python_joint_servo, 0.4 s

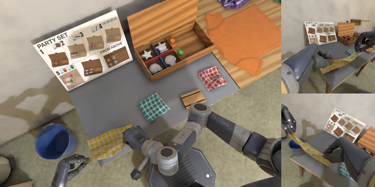R joints -24 62 -57 98 11 -102 80, 378 214 172, 13 32 -94, 97 15 19, 0, tips 16 38 125, 24 48 125, 7 50 126, -10 43 56, -22 42 51. L joints 98 59 -62 83 118 -88 -20, 387 402 171, 4 -72 -69, -94 20 -26, 0, tips 15 -40 126, 26 -51 126, 6 -49 125, -10 -43 56, -22 -41 51. Torso joints 484. Base. Camera 303 173 946, 29 -14 -95, -47 -88 -1
right.servo_j([-0.415, 1.076, -1.001, 1.714, 0.188, -1.779, 1.390])
right.gripper.move(0.000)
right.move_thumb(0.016, 0.038, 0.125)
right.move_index(0.024, 0.048, 0.125)
right.move_middle(0.007, 0.050, 0.126)
right.move_ring(-0.010, 0.043, 0.056)
right.move_little(-0.022, 0.042, 0.051)
left.servo_j([1.718, 1.036, -1.083, 1.448, 2.067, -1.538, -0.358])
left.gripper.move(0.000)
left.move_thumb(0.015, -0.040, 0.126)
left.move_index(0.026, -0.051, 0.126)
left.move_middle(0.006, -0.049, 0.125)
left.move_ring(-0.010, -0.043, 0.056)
left.move_little(-0.022, -0.041, 0.051)
torso.move(0.484)
base.move(0.000, 0.000, 0.000)

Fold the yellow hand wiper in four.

right.servo_j([-0.454, 1.172, -0.861, 1.648, 0.293, -1.855, 1.398])
right.move_thumb(0.016, 0.057, 0.118)
right.move_index(0.022, 0.041, 0.122)
right.move_middle(0.006, 0.041, 0.122)
right.move_ring(-0.011, 0.042, 0.056)
right.move_little(-0.021, 0.041, 0.052)
left.servo_j([1.726, 1.117, -1.061, 1.480, 2.106, -1.500, -0.054])
left.move_thumb(0.016, -0.059, 0.119)
left.move_index(0.022, -0.042, 0.122)
left.move_middle(0.005, -0.041, 0.121)
left.move_ring(-0.010, -0.042, 0.056)
left.move_little(-0.021, -0.041, 0.051)
